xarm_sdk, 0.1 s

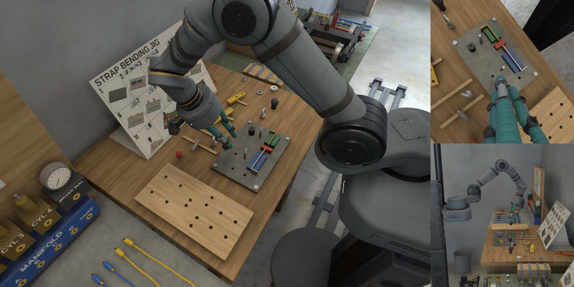R 464 -6 126, -38 -28 -88, -92 12 36, 25. Base. Camera 298 487 741, 25 -58 -77, -93 -37 -2
arm.set_servo_cartesian([464.2, -6.4, 126.3, 157.6, -17.8, -90.3])
arm.set_gripper_position(169)
base.move(0.0, 0.0, 0.0)

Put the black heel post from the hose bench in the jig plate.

arm.set_servo_cartesian([454.3, -26.6, 131.3, 152.7, -30.6, -90.2])
arm.set_gripper_position(111)
base.move(0.0, -0.1, 0.0)
